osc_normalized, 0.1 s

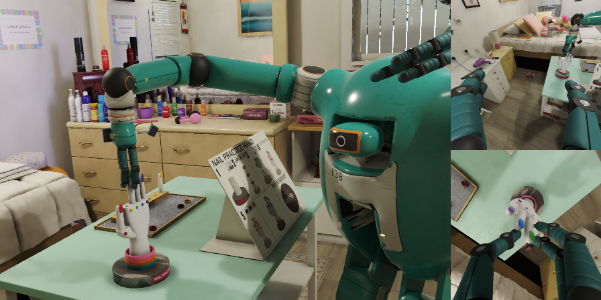R 537 -360 250, 0 -3 -100, 23 97 -3, 16, tips 0 -16 145, 12 23 147, -12 10 144. L 355 230 509, 73 -57 -37, -65 -74 -15, 126, tips 0 75 145, 12 -74 147, -12 -74 147. Base. Camera 969 648 564, -57 -79 -23, -80 59 -5

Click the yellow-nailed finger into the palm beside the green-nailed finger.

[-0.034, -0.021, 0.138, -0.014, -0.018, 0.000, 0.66, 0.000, 0.000, 0.000, 0.000, -0.010, 0.003, 0.000, 0.011, 0.004, 0.000, 0.000, 0.000, 0.000, 0.000, 0.000, -1.00, 0.000, 0.000, 0.000, 0.000, 0.000, 0.000, 0.000, 0.000, 0.000, 0.000, 0.000, 0.000]
